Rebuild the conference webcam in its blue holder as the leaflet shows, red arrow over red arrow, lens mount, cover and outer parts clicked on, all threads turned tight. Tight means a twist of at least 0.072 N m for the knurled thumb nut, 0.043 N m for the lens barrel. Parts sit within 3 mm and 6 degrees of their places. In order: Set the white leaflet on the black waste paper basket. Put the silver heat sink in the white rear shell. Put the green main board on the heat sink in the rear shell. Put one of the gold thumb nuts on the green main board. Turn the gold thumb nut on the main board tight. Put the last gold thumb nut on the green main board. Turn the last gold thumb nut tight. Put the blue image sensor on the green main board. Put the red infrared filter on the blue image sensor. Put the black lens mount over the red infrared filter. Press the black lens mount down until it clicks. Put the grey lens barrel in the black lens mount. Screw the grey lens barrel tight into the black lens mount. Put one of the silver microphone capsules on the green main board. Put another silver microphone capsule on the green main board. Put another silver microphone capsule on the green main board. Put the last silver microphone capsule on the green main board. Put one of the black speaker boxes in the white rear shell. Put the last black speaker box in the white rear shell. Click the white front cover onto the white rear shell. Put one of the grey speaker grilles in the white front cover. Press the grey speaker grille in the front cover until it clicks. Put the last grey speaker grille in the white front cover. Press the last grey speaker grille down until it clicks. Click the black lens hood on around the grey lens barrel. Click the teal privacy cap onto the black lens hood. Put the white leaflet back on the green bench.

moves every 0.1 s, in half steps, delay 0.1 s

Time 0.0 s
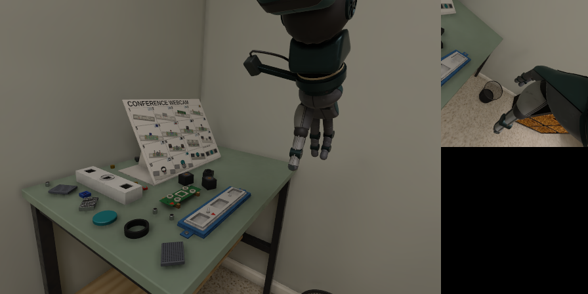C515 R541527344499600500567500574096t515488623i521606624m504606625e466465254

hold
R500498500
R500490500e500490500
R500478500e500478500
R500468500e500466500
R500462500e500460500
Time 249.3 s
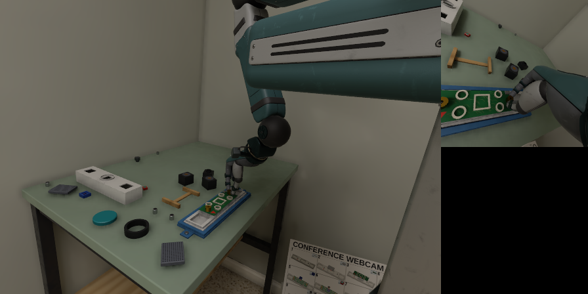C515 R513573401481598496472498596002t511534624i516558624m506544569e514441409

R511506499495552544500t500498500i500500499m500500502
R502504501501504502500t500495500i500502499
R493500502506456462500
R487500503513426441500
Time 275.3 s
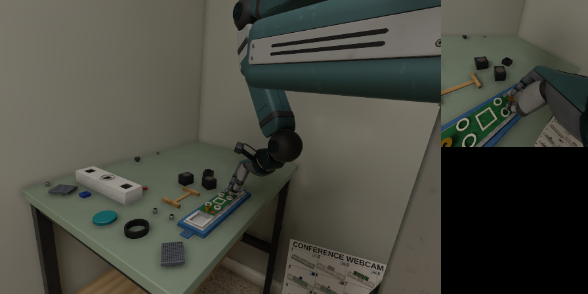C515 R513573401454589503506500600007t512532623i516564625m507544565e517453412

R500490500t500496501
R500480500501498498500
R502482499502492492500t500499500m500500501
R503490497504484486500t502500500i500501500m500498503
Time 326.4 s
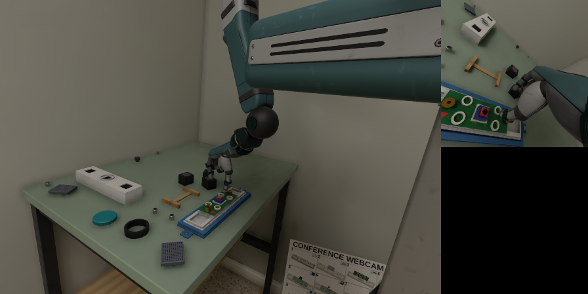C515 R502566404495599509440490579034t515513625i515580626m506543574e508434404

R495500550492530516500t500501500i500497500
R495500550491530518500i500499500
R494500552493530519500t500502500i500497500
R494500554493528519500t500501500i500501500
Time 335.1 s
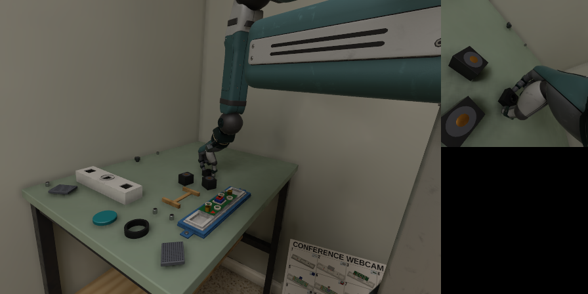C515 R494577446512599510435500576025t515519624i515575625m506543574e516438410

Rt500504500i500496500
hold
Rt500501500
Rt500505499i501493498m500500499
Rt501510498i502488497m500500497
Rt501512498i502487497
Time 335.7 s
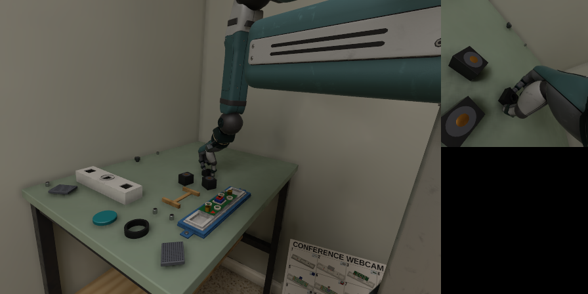C515 R494577446512599510435500576019t515522624i515570625m506543573e516438410

Rt501513497m500500497
Rm500500497
Rm500500497
Ri501488497m500500497
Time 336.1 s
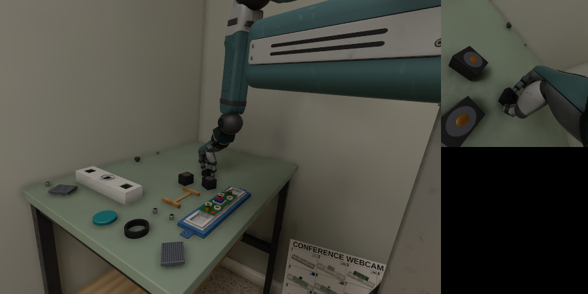C515 R494577446512599510435500576018t515523624i516569625m506543569e516438410

R500496500
R500476500m500500497
R501454498
R503444488
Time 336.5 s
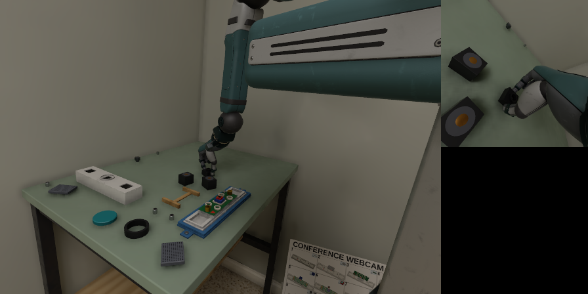C515 R494575446512599511435500576018t515523624i515569625m506543566e516436409

R505446474500498500500m500501498
R510466447500496500500
R515488421498492499500
R517500403499490498500
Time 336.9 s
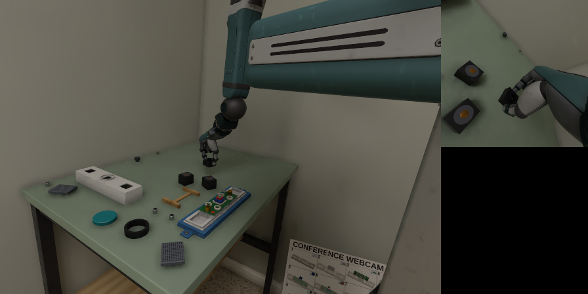C515 R495565440511599511434499575018t515523624i515569625m506544564e516425406

R519500395500488500500
R519500391500488500500
R519502389500486500500
R519502389500484500500
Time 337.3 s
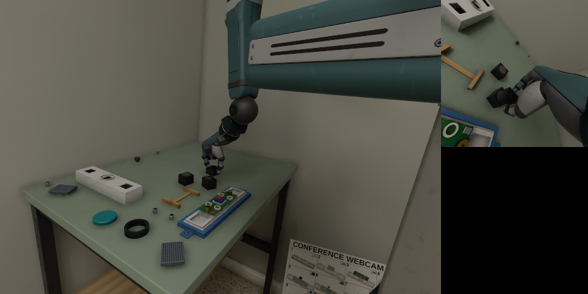C515 R500565415511599512427500568018t515523624i515569625m506544563e509426402

R520502394500484500500
R517502405498484499500
R513502421498486499500
R508508448500490500500
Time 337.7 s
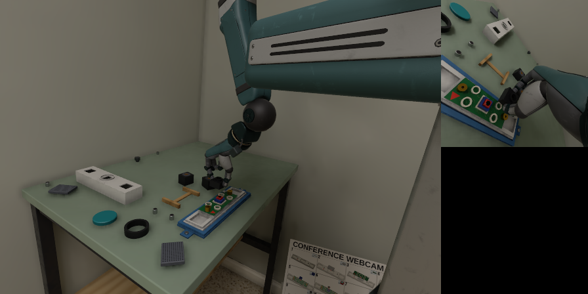C515 R503565396510599513420500560018t515523624i515569625m506544563e503430399

R504514470500494500500
R501510488
R499504496
hold
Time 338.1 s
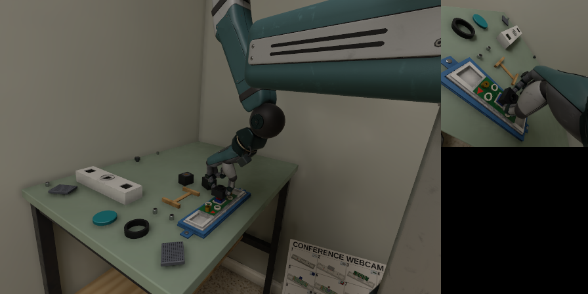C515 R505567388509599514417500556018t515523624i515569625m506544563e499435396

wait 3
R500500500500500500500
hold
hold
R501502498502496499500
R501508498503492497500
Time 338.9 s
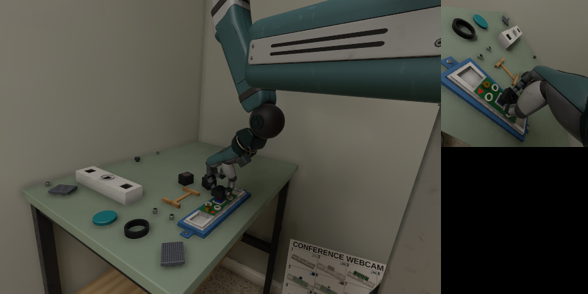C515 R505567388509599514417500556018t515523624i515569625m506544563e498436396

R501516498503494497500
R501522498
R500520500
R500514500
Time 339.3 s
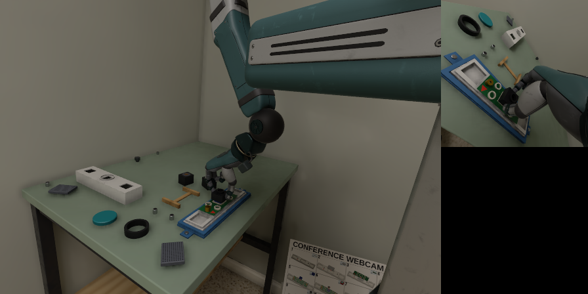C515 R505571388510598516415500553018t515523624i515569625m506544563e498440397

hold
R500502500
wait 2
Rt501509498i501491498m500501499
Rt500503500i500497500m500501500
Rt500499500i500501500m500499500
Rt500497500i500503500m500499501
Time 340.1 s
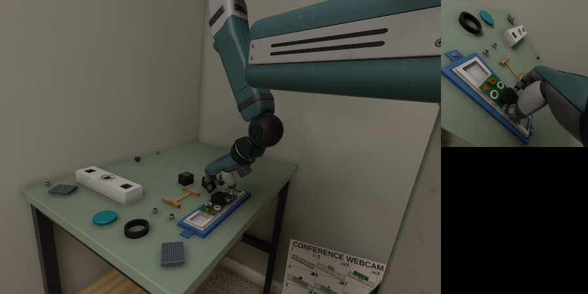C515 R505572388510598516415500553020t515523624i515569625m506545563e498441397

Rt500496500i500504500
hold
Ri500503500m500500502
Rm500500506
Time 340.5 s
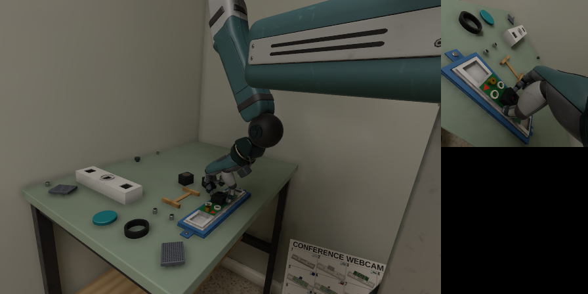C515 R505572388510598516415500553025t515519624i515573625m506544564e498441397

Rm500500506
Rm500500506
Rm500500505
hold
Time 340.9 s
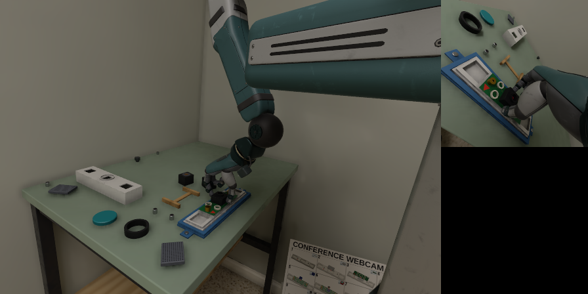C515 R505572388510598516415500553026t515519624i515575625m506544571e498441397

hold
R500484500m500500501
R500470500
R499470498500498500500
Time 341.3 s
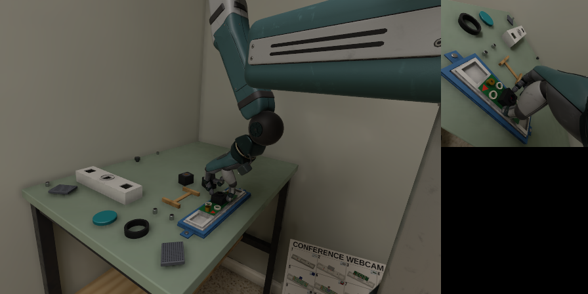C515 R504569388510598516415500553026t515519624i515575625m506544574e498437396

R499478498
R498488499
hold
hold
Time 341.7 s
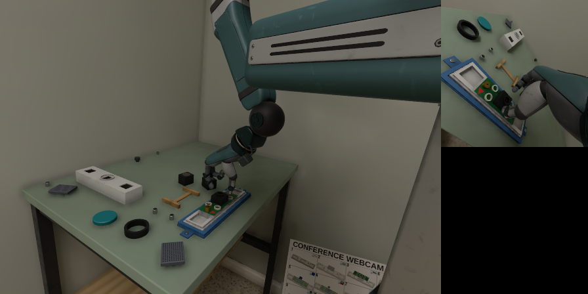C515 R504566388510598516415500552026t515519624i515575625m506544574e498434395

hold
Rt500505500i500495500
hold
Ri500495500
Rt500504500i500495500
Ri500495500
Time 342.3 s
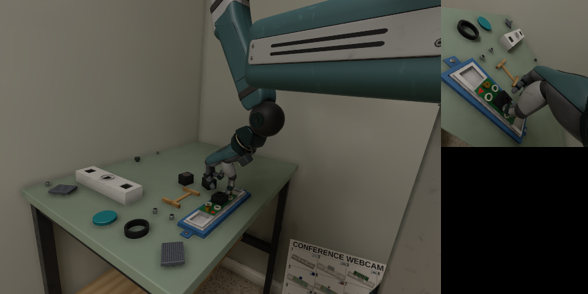C515 R504566388510598516415500552019t515523624i515571625m506544574e498434395

Rt500503500i500495500
Rt500504500i500495500
Ri500495500
Rt500504500i500495500
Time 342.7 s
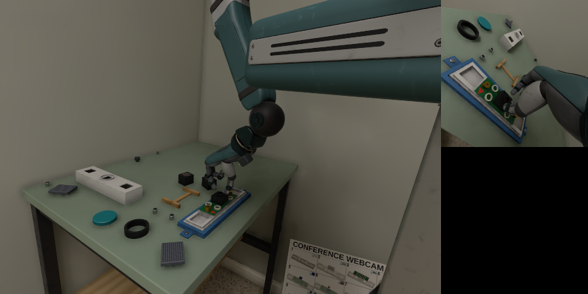C515 R504566388510598516415500552012t515527624i515564626m506544574e498434395

Rt500504500i501495500
Rt500504500i501495500
Rt500504500i501496500
Rt500504500i500497500
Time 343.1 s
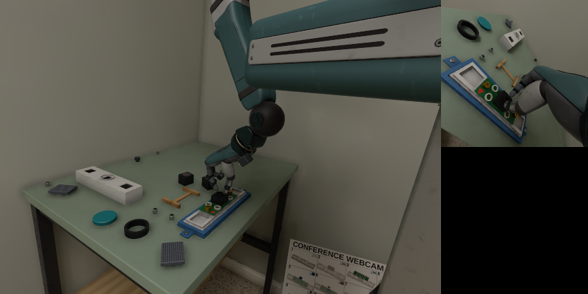C515 R504566388510598516415500552004t515531624i516558626m506544574e498434395

Rt500504500
Rt500504500
Rt500502499i500497499
Rt500506498i501493497m500500499
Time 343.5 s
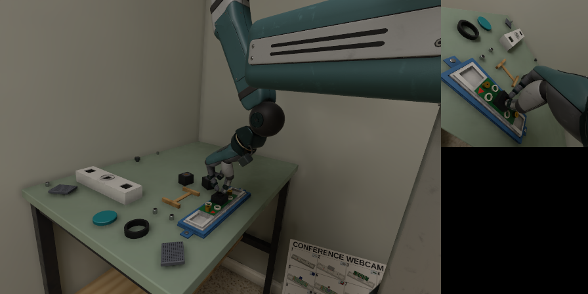C515 R504566388510598516415500552000t515536624i516556626m506544574e498434395

Rt500501500i500498500m500500501
Rt500505499i501496499m500500499
Rt501509497i502492497m500500497
Rt500499501i500503501m500500501
R500504500i499505501m500500502
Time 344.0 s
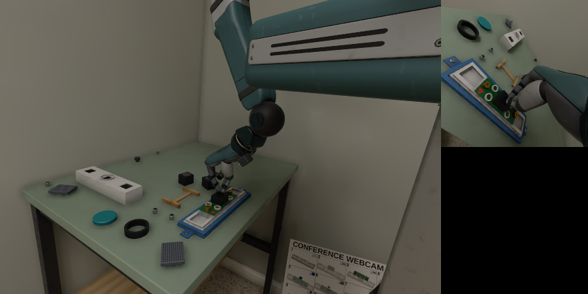C515 R504566388510598516415500552000t516540623i517551624m506544573e498434395

R502514501
R502518499
R502518499
R502520499
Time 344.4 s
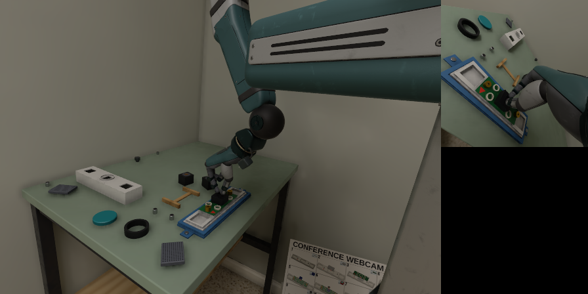C515 R504567387510598516415500552000t515538624i516555625m506544575e498436396

hold
R502518499i500501501
hold
hold
R502510501
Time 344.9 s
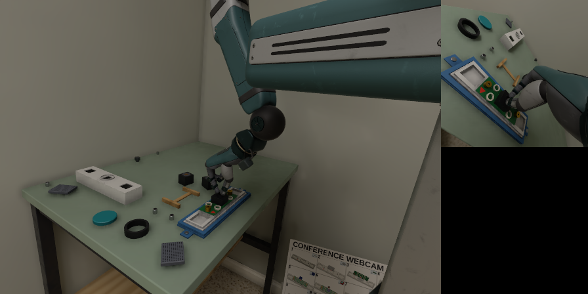C515 R504567387509598517415499552000t515538624i516555625m506544575e498436396

R500502500
R499496502
R499492502i500502501
R499492502
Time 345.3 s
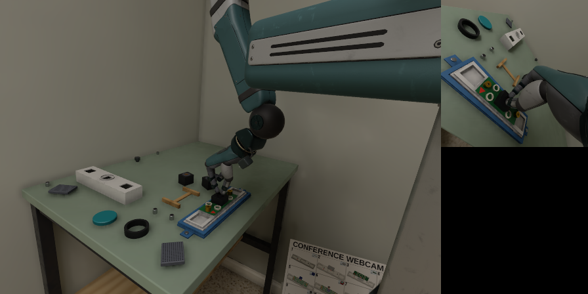C515 R504567388510598516415500552000t515538624i516556626m506544575e498435396

Ri500500499
Ri500499499
hold
hold
R492494508499502502500
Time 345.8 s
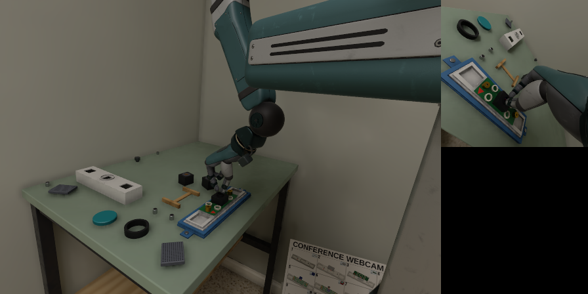C515 R504566388510598516415500552000t515538625i516556625m506544575e498434395

R478490521498508506500
R460494541496514509500
R443502557493520513500t500494500i499506500
R432506569490524516500t500485500i499515500
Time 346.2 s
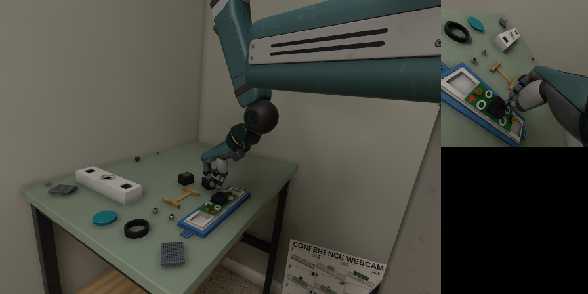C515 R499565392507599514418498557000t515538625i516556625m506544575e499431395

R424506577489526518500
R424506577491526518500t500490500
R424504577491524518500
R424504577491524518500
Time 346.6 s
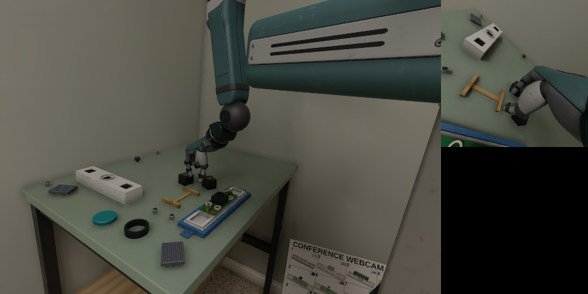C515 R483566408496600506430493571018t515524625i515570625m506544575e500428396

R423506579489526520500
R424508577489526520500
R426506578490524520500
R426506578490522520500
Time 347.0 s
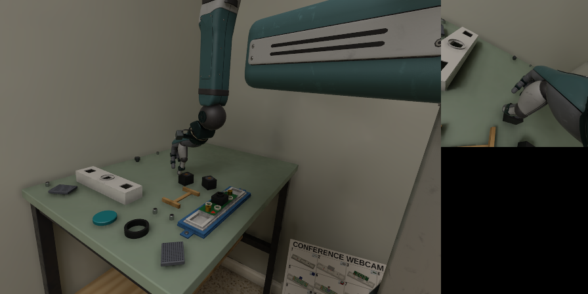C515 R466568425482598499446491584020t515522625i515571625m506544575e500431397

R426506578490522520500
R426506576489522520500
R426506578489522520500
R426508578490522522500
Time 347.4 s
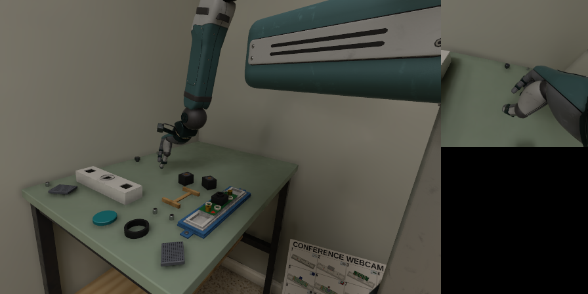C515 R447569443466594495464492593020t515522625i515571625m506544575e499442398

R428508578490522522500
R430508577490520520500
R433506573490520520500
R442506561491518518500
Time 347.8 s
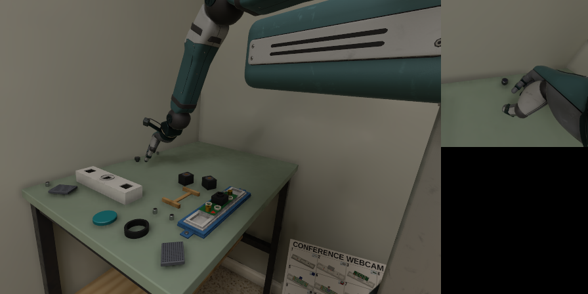C515 R430570459452587494480496598020t515522625i515571625m506544575e499457399

R454506550492514514500
R470508535496508509500
R484510521498504506500
hold
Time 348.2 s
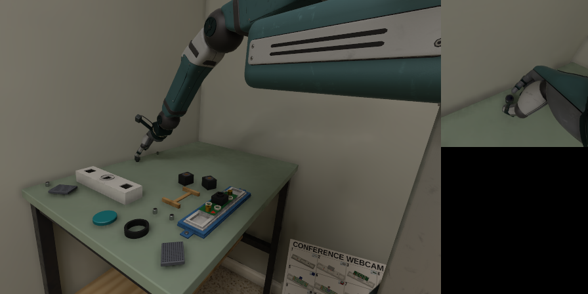C515 R420572469444582494490500599020t515522625i515571625m506544575e500470397

R501502504
hold
hold
hold
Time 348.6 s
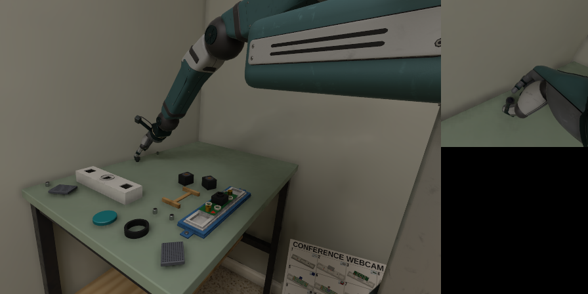C515 R420572470443582494490500600020t515522625i515571625m506544575e500471397

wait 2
R498514506
R495526511500500500500
R496528509
R499520504
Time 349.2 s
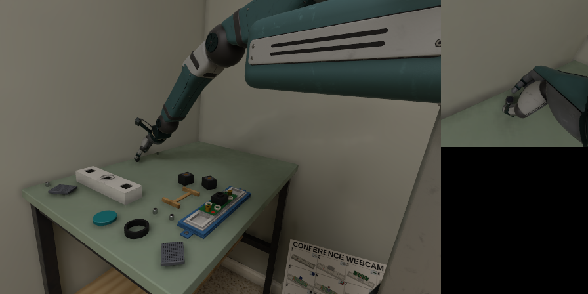C515 R419576471443582494490500600020t515522625i515571625m506544575e502480395

R502510501
R502504501
hold
Rt500507500i500494500
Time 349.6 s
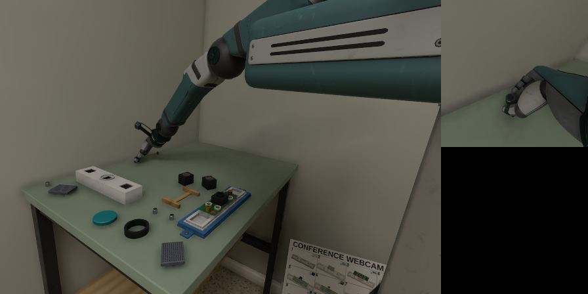C515 R419578471443582494490500600020t515522625i515571625m506544575e502483395

Ri500490500
Ri500495500
Rt500505500i500495500
Rt500503499i500497499m500500499
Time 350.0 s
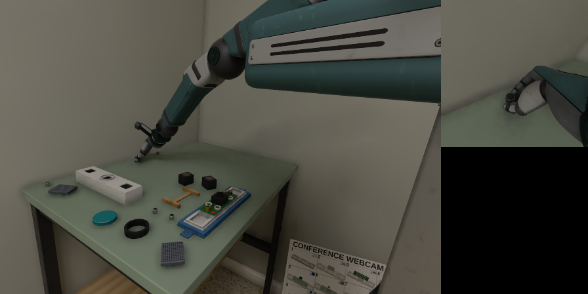C515 R419578471443582495490500600011t515528625i515564626m506544575e502483395

Rt500508498i501491498m500500497
Rt501512496i502487496
Rt501513496m500500497
Rt501513496i502487496m500500497
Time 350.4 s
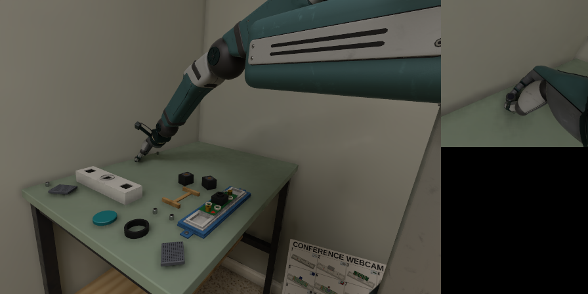C515 R419578471443582495490500600007t515531624i515562625m507544572e502483395

Rm500500497
Rm500500497
Rm500500497
hold
R500496500m500500497
